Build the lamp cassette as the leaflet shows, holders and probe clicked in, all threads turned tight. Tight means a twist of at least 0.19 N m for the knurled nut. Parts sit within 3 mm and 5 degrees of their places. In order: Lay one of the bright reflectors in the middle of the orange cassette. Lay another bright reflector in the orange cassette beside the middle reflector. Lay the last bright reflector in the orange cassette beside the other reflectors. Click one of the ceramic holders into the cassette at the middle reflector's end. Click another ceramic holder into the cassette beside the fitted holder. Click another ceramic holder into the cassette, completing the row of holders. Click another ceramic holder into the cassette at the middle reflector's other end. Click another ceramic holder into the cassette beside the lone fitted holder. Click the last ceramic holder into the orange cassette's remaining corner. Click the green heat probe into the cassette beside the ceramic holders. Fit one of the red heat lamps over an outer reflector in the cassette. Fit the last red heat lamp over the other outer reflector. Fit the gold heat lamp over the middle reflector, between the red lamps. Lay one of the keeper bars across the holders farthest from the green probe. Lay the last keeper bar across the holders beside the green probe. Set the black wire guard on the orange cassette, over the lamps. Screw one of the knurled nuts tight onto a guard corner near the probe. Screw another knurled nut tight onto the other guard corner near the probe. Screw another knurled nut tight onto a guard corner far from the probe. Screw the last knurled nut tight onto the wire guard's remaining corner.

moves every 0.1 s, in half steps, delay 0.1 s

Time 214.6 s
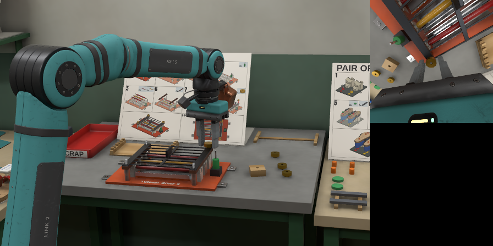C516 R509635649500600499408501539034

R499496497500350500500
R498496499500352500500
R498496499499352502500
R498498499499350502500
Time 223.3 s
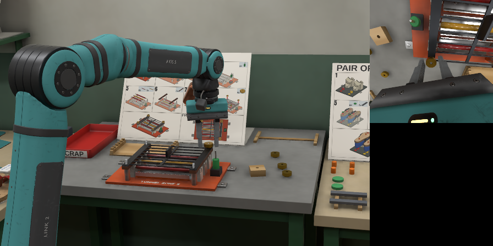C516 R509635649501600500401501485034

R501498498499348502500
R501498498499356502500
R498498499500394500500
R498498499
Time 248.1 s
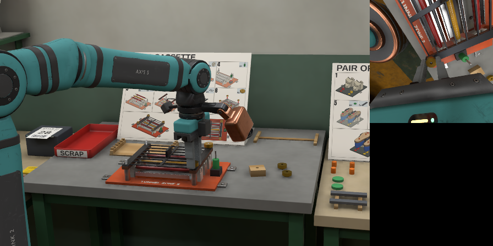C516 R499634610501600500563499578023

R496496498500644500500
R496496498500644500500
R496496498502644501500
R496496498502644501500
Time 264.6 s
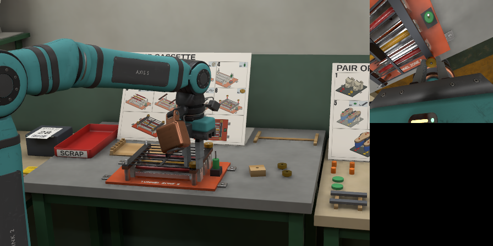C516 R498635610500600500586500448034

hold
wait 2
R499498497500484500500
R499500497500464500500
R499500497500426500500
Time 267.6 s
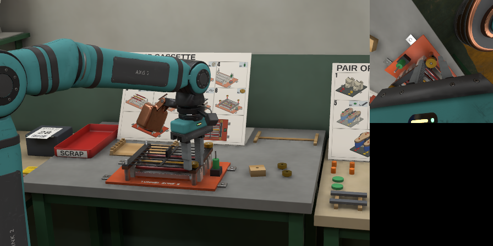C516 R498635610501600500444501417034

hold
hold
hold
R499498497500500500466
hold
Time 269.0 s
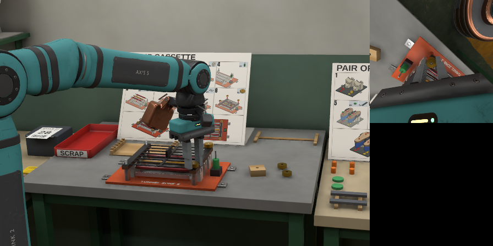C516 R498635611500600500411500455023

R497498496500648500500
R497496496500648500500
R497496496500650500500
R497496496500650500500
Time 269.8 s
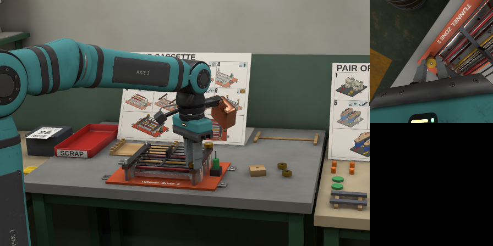C516 R498635611500600500459500591023

R497496496501650498500
R497496496501650498500
R497496496500648500500
R497496496500648500500
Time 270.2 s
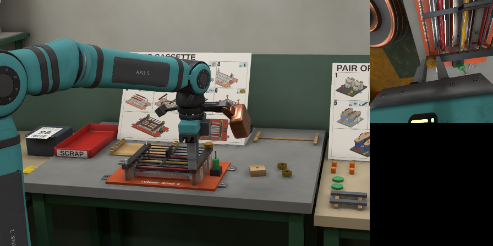C516 R498635610500600500538500592023

R497496496500642500500
R497496496500606500500
hold
R497496496500528500500
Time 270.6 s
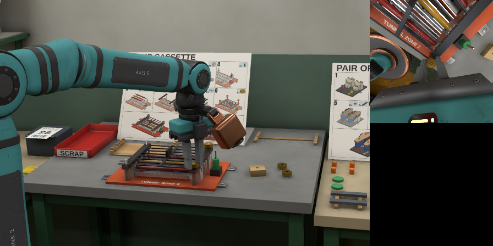C516 R498635610500600500584499554023

hold
hold
hold
hold
R496496498500504500511
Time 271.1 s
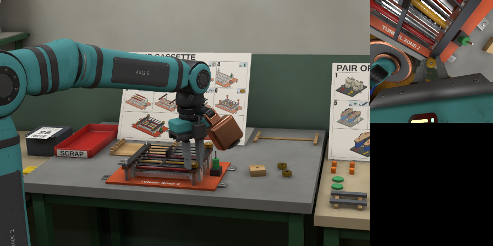C516 R498635610501600500586499551023

hold
hold
hold
hold
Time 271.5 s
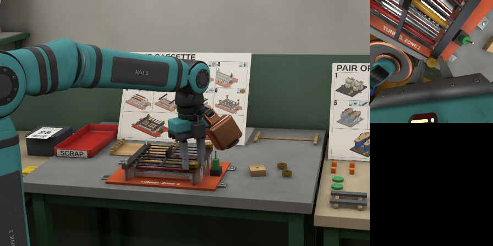C516 R498635610500600500587499549034

hold
R501478498500498500500
R504460500500490500500
R524448510500468500500
R549450522500442500500
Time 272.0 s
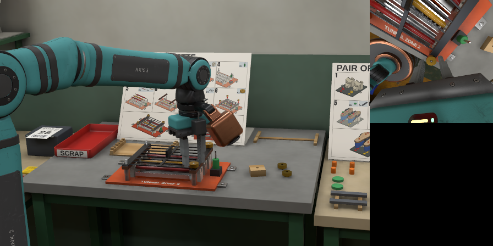C516 R499630611500600500584499554034

R580462537500416500500
R602476547500398500500
R612488552500390500500
R619496553500386500503
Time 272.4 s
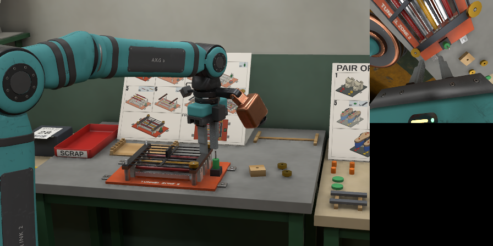C516 R513626617500600500548500588034

R620498554501384498500
R622500555501384498500
R622500555501384498500
R621502557501384498500
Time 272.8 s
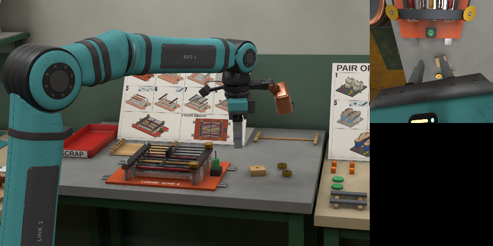C516 R533626626500600500487500599037

R620508556501384498500
R616520554501384498500
R603542548500386500500
R584564538500392500500
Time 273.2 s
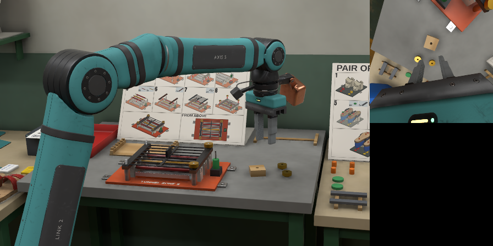C516 R551629635500600500430500572037

R555570524500412500500
R530562512501436498500
R511540505501464498500
hold
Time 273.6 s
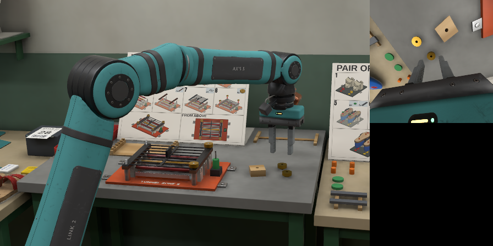C516 R559639638500600500408500540037

hold
hold
hold
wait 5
R497512501
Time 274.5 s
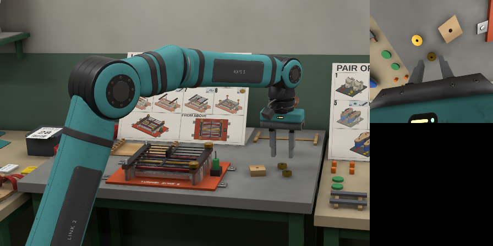C516 R559640638501600500407501536037

R497526501
R497536501
R497536501
R498530499
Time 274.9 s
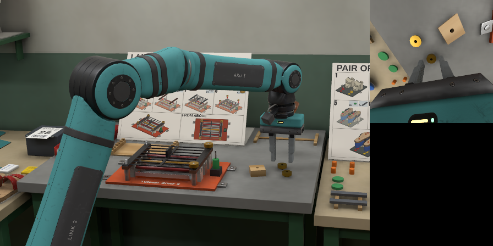C516 R559644638500600500407501536037

R498522499
R498514499
hold
hold
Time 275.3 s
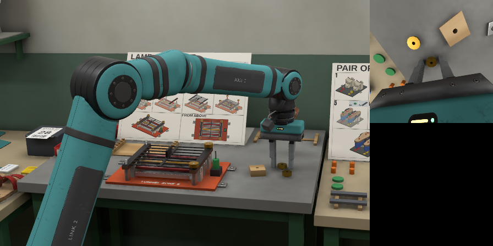C516 R559648638500600500407501536037

hold
R496496498500500500463
hold
hold
hold
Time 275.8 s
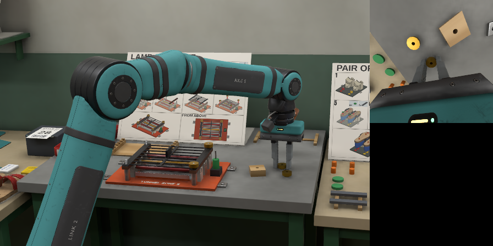C516 R559648638500600500407500536024

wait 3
R497476501500490500500
R493454501500476500500
R477422507500448500500
R453402510500422500500
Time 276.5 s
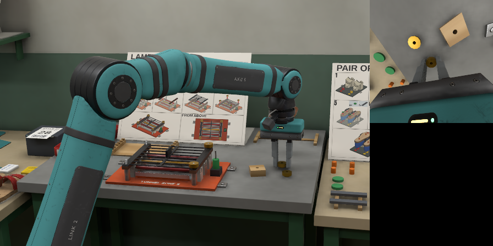C516 R559645638500600500404500529024

R415404519500398500500
R382418527500382500500
R355444534499374502500
R342460537499370502500
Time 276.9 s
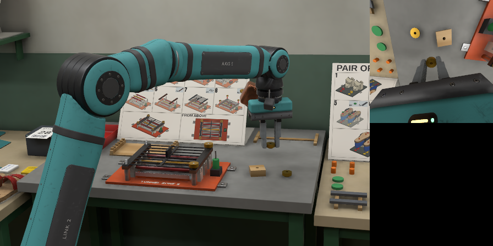C516 R549632641501600500401501483024

R335470538499368502500
R334476539499368502500
R332476539499368502500
R332478539499368502500
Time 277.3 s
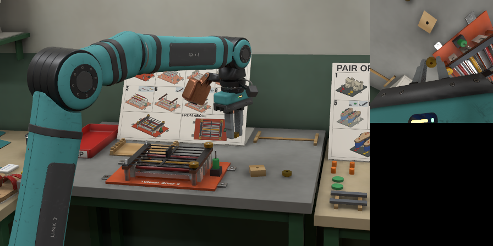C516 R521626648501600500444501417024

R332478539499368502500
R332478539499368502500
R334478539499368502500
R335480538499370502500
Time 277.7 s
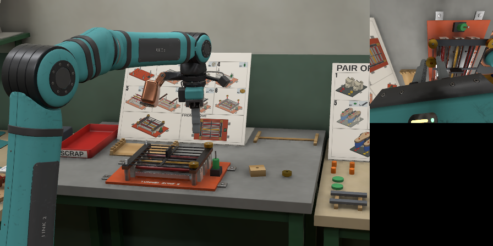C516 R495623654501600500513500401024

R345488536499376502500
R360498532499390502500
R396512523499414502500
R430524515499440502500
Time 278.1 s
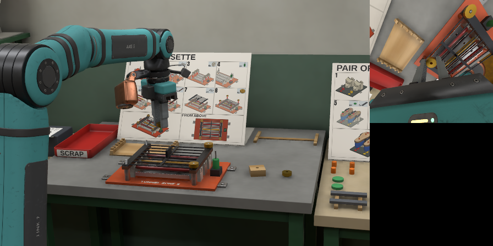C516 R471622660501600500571499430024

R465522508502466501500
R486512502502484501500
hold
hold
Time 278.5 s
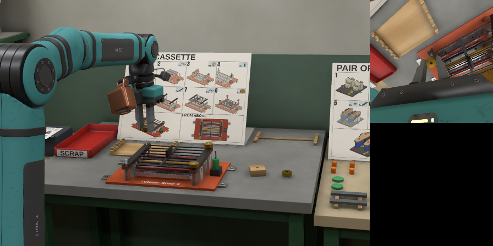C516 R465625662500600500584500446024

R499498497
hold
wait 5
R502510496
R502524496
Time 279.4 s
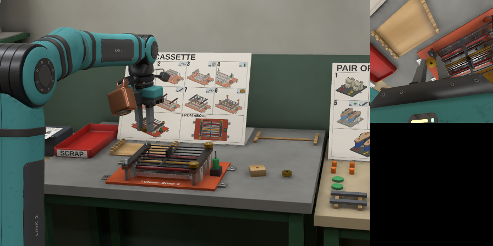C516 R464625662500600500584500446024

R502532496
R501530498
R499520497
R499514497
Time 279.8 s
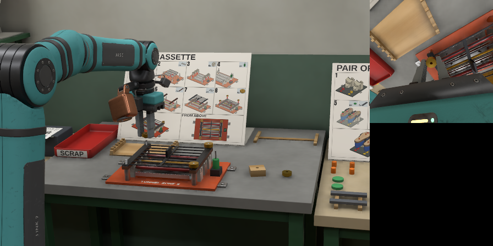C516 R465630661500600500584500446024

R499508497
R501506498
hold
hold
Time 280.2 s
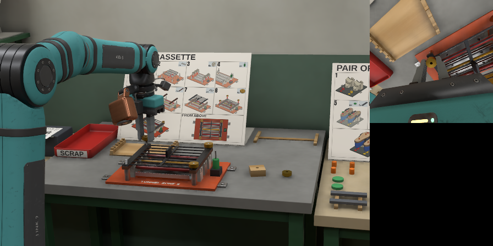C516 R465632661500600500584500446024

R499498497
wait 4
R502496496
hold
hold
hold
